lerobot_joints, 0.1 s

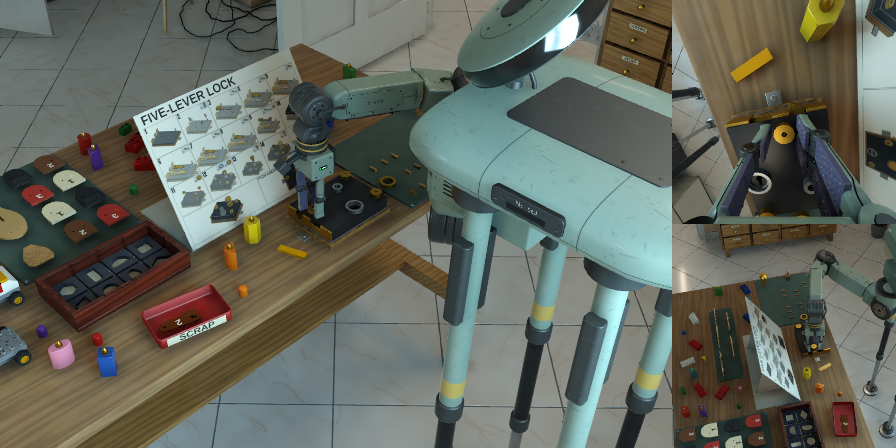R joints 58 97 -74 130 -74 98 -4, 572 49 863, 0 0 -100, 98 -20 0, 31. Torso joints 582. Base. Camera -488 1015 1960, 56 -54 -63, -70 -71 0
{"j1.pos": 58.1, "j2.pos": 96.6, "j3.pos": -74.1, "j4.pos": 130.4, "j5.pos": -74.4, "j6.pos": 97.7, "j7.pos": -4.3, "grip.pos": 26, "t1.pos": 581.7, "forward.pos": 0.0, "left.pos": 0.0, "turn_left.pos": 0.0}

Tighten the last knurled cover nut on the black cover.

{"j1.pos": 58.1, "j2.pos": 96.9, "j3.pos": -74.2, "j4.pos": 130.4, "j5.pos": -74.3, "j6.pos": 97.4, "j7.pos": -33.4, "grip.pos": 26, "t1.pos": 581.7, "forward.pos": 0.0, "left.pos": -0.1, "turn_left.pos": 0.0}
